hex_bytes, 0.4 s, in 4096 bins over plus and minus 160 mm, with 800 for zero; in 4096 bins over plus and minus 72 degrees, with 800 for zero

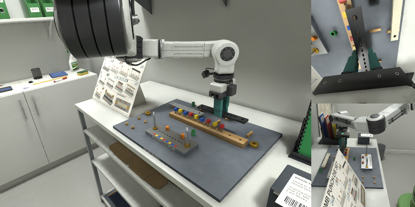R 225 341 666, 1 100 1, 76 -1 65, 30. Base. Camera 443, -3 40 92, 100 7 0

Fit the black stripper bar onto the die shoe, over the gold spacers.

A0943A6A7800800800FEF800800800
